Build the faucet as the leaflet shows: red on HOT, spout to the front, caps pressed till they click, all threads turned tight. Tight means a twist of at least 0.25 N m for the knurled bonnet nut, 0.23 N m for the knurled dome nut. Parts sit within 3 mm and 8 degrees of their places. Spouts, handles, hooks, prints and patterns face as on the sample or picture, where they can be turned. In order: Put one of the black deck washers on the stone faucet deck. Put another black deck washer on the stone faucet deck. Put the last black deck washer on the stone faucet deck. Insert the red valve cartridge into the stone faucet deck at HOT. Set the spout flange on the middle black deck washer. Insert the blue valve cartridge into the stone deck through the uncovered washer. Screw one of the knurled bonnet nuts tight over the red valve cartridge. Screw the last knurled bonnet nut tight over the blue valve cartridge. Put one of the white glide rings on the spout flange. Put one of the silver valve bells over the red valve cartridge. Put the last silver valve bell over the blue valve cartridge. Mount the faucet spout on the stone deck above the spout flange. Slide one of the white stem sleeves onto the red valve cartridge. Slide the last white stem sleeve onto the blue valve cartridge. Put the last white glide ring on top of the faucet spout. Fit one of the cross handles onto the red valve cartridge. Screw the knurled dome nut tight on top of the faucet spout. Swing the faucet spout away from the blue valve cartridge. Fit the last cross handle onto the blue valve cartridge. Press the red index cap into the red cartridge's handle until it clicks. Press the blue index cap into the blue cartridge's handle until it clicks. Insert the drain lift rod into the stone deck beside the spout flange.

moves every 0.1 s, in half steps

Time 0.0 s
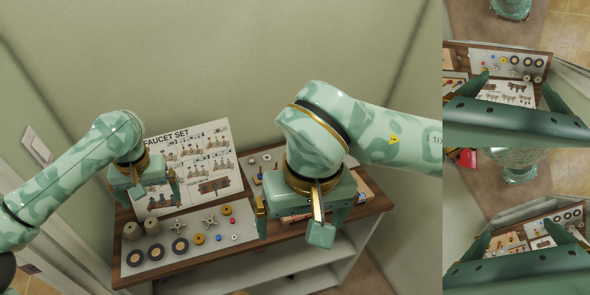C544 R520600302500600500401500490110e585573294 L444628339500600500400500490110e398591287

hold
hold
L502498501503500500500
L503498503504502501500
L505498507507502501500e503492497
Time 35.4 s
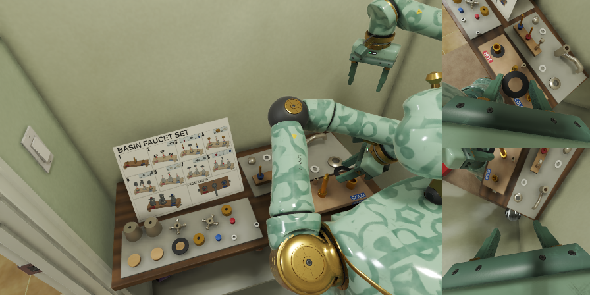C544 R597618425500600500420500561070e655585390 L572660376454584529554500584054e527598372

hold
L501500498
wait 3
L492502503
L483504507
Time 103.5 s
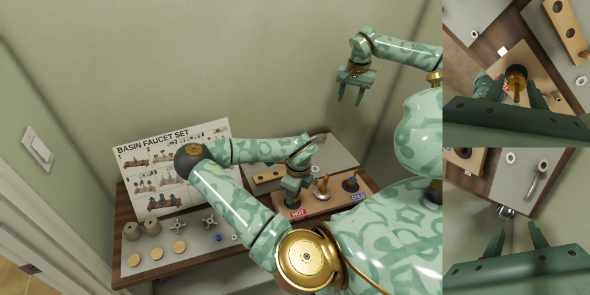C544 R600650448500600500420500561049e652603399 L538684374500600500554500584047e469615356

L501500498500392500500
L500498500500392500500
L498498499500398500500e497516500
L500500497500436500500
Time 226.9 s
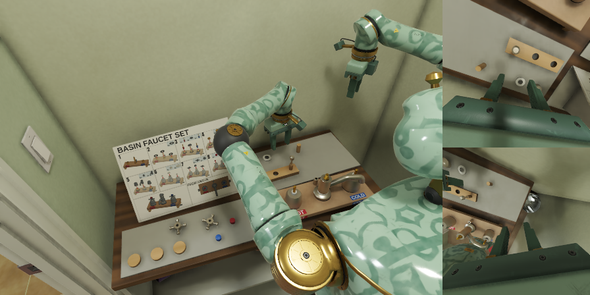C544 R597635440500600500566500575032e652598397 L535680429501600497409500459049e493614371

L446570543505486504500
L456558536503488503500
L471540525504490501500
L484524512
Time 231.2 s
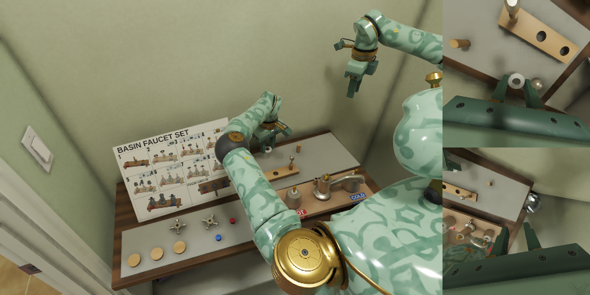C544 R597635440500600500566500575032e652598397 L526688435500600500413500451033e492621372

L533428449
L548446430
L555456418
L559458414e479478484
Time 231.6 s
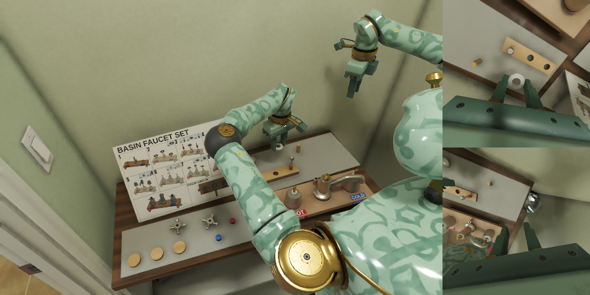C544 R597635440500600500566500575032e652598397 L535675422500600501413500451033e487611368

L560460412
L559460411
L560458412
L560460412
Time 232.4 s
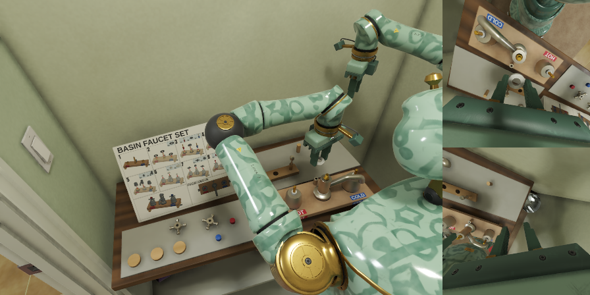C544 R597635440500600500566500575032e652599398 L559659387499600501413500451033e490601366

L514496481
L504506493498500499500
L501512498
L500514500
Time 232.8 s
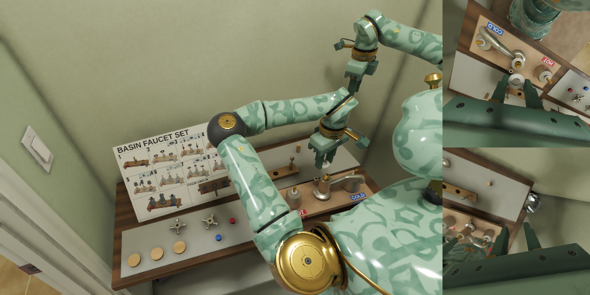C544 R597635440500600500566500575032e652599398 L561659385500600500413500451033e491602367

L500512500
L501508498
hold
hold
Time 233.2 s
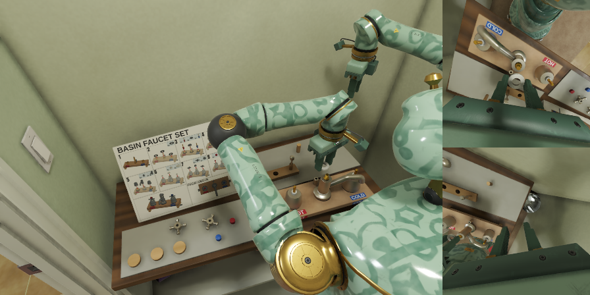C544 R597635440500600500566500575032e652599397 L561661385500600500413500451033e491603367

L500500500
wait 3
L505504488
L511510478
L514520475
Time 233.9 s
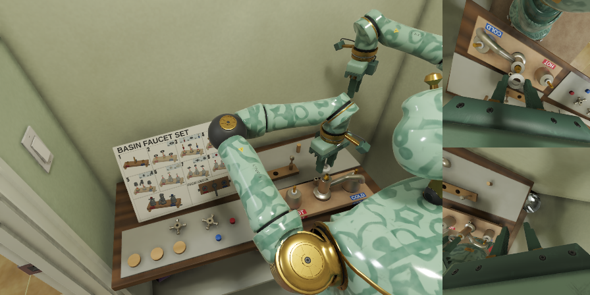C544 R597635440500600500566500575032e652599398 L562663383500600500413500451033e491603368

L514526478
L506526487
L501522496
L497516500
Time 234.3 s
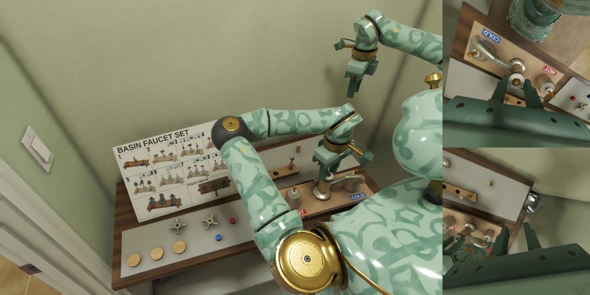C544 R597635440500600500566500575032e652599398 L564668380500600500413500451033e492607369

L497512503
L499508502
L501508498
hold
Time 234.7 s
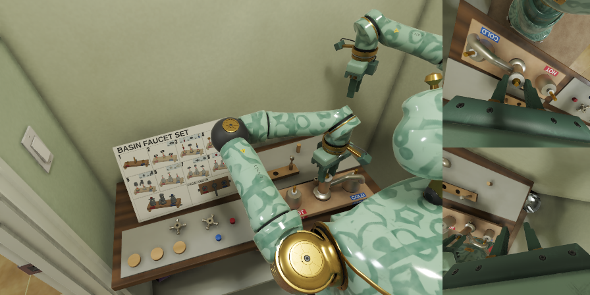C544 R597635440500600500566500575032e652599397 L563670380500600500413500451033e492608369

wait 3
L500502500
hold
hold
L500502500500500500511
hold
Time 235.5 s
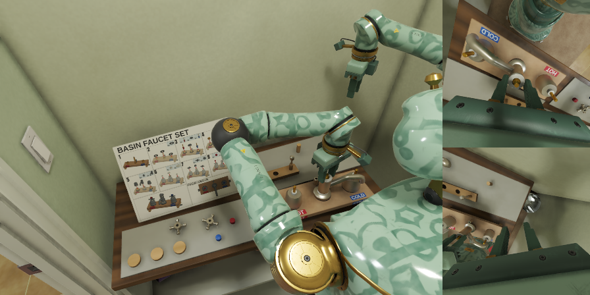C544 R597635440500600500566500575032e652599398 L564671380500600499413500451038e492608370

hold
hold
L500492497
L500480497
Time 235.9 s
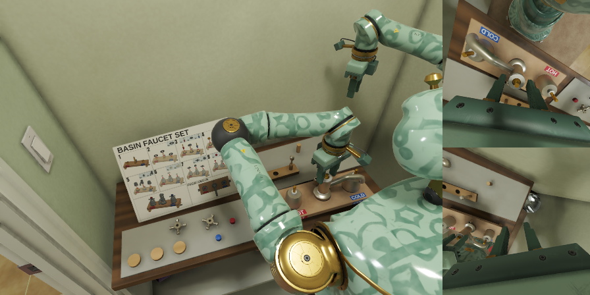C544 R597635440500600500566500575032e652599398 L564670380500600499413500451044e492608369

L489470498500498500500
L470464495500496500500
L444468491500494500500
L421480490500492500500
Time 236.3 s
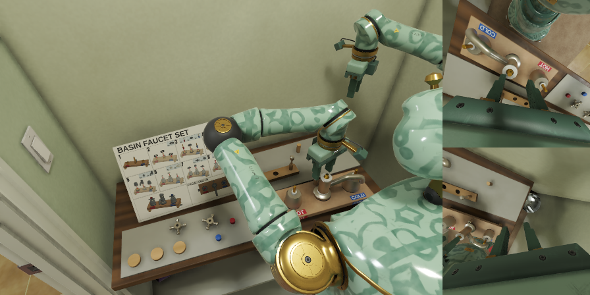C544 R598635440500600500566500575032e652599397 L557664379500600500414500449044e486604365

L404492488500492500500
L398498486500490500500
L396500486500490500500
L396500486499490502500
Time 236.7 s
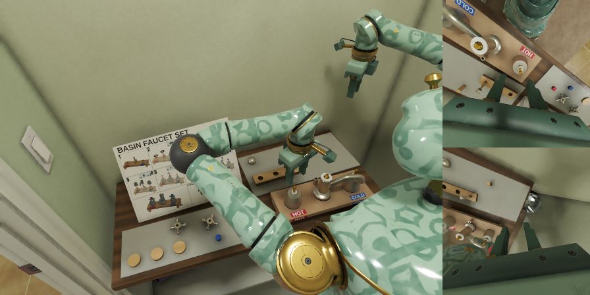C544 R597635440500600500566500575032e652599398 L536663377501600500418501443044e467605351

L397500487499490502504
L397500487500490503500
L396500486500488503500
L396498486499488502500
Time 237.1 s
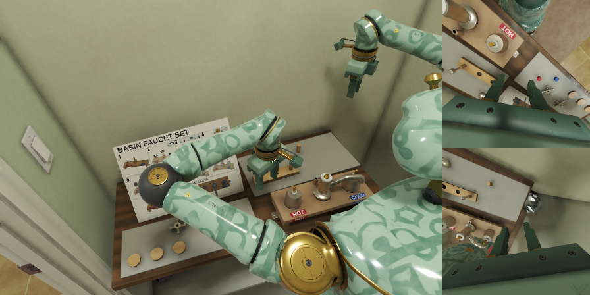C544 R597635440500600500566500575032e652599397 L514663374501600500423501437048e453608333

L396500486499490502500
L397504487499490502500
L399512489500490503500
L401524489500490503500
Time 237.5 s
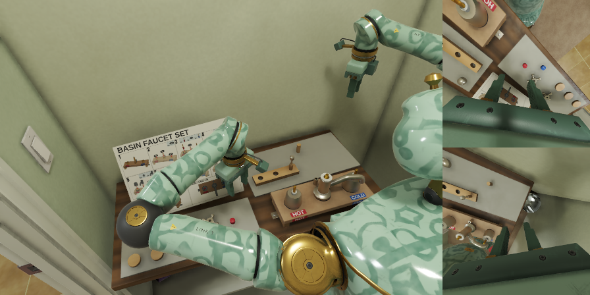C544 R597635440500600500566500575032e652599397 L492664371501600500428501431048e446614314

L404536488500490503500
L407546488500490503500
L407550488499488502500
L407550488499488502500
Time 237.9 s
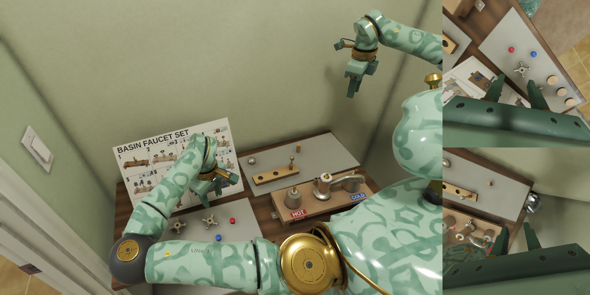C544 R597635440500600500566500575032e652599397 L472673368501600500433501425048e443621301

L407550488500490503500
L407550488500490503500
L410550488500490503500
L414548489500490503500
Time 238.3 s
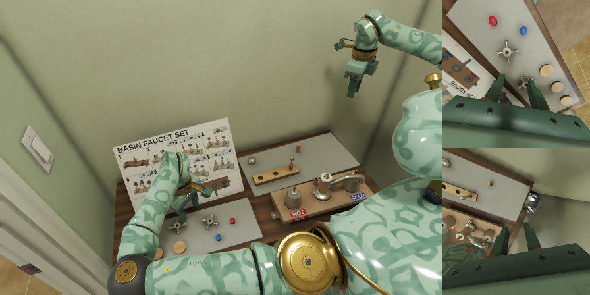C544 R597635440500600500566500575032e652599397 L455682366501600500439500421048e443626294

L428538491502492501500
L450526494502494501500
L471518496
L489512498
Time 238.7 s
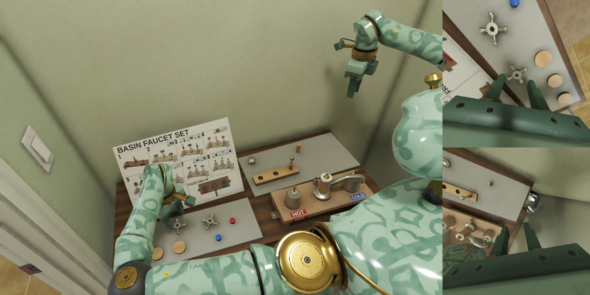C544 R597635440500600500566500575032e652599397 L441690364501600501443501418048e443628292

L497512500499500502500
L500516500
L500516500
L500510500
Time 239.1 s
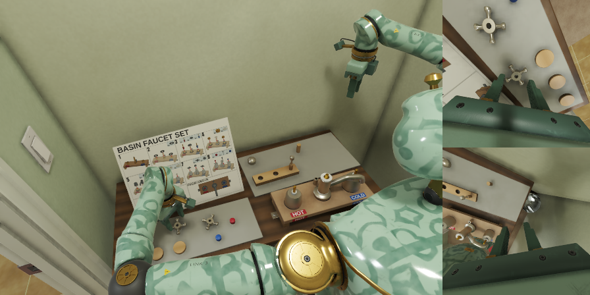C544 R597635440500600500566500575032e652599398 L441694364500600500443500418048e443628293

L501504498
L501502498
L498502499
L498502499
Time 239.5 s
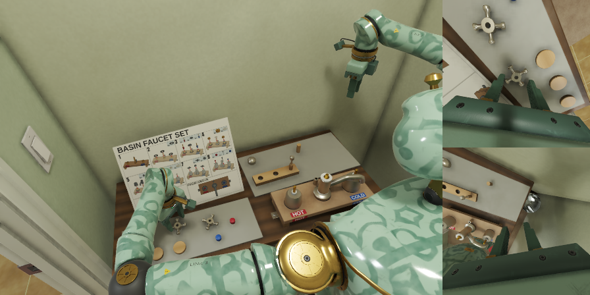C544 R597635440500600500566500575032e652599397 L441695364500600500443500418048e443628293

hold
hold
hold
L501506498
L501514498
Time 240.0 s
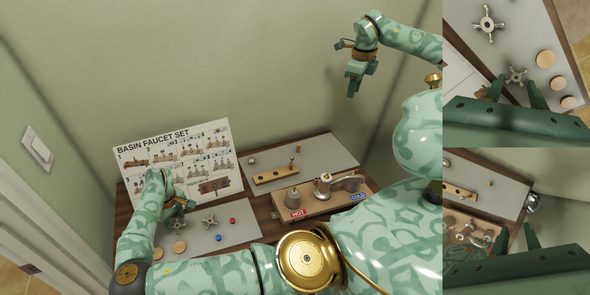C544 R597635440500600500566500575032e652599398 L441695364500600500443500418048e443628293

L503524500
L501528498
L501524498
L500514500
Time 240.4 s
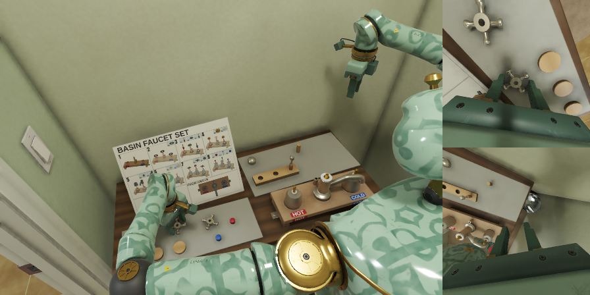C544 R597635440500600500566500575032e652599398 L441700364500600500443500418048e443629294

L500506500
hold
hold
L500498500500500500473
hold
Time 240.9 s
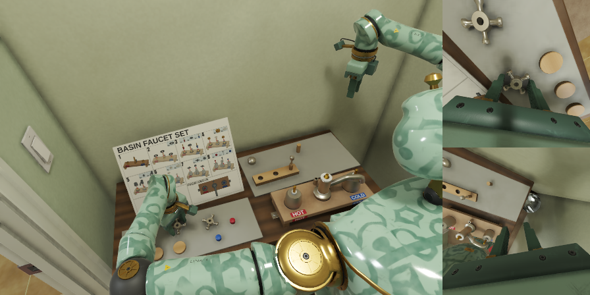C544 R597635440500600500566500575032e652599397 L441702364500600500443500418048e443629294

hold
hold
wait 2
L501492498
L501484498
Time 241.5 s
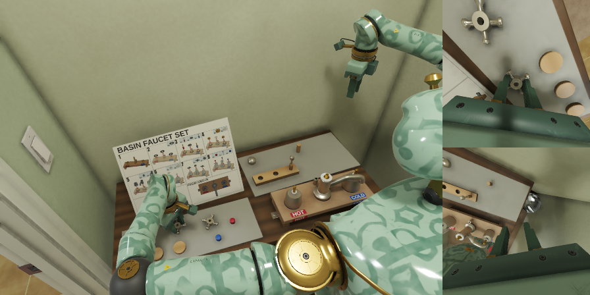C544 R597635440500600500566500575032e652599398 L441701364500600500443500418029e443629294

L501480498
L504482498
L516482500
L533482502
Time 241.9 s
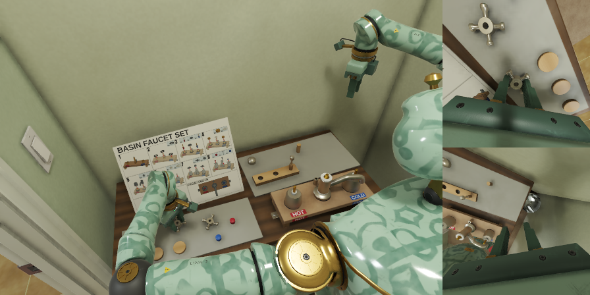C544 R597635440500600500566500575032e652599398 L442697364500600500443500418029e443628293

L560474507
L584466510500498500500e498488514
L597462510e497484521
L603460510e500482534
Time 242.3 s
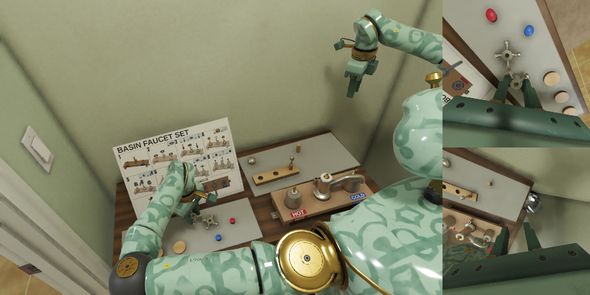C544 R597634440501600500566500575032e652598397 L456692366499600500444500417029e443626296

L603460510500498497500e500478543
L604460511
L606458510
L606458510500498500500
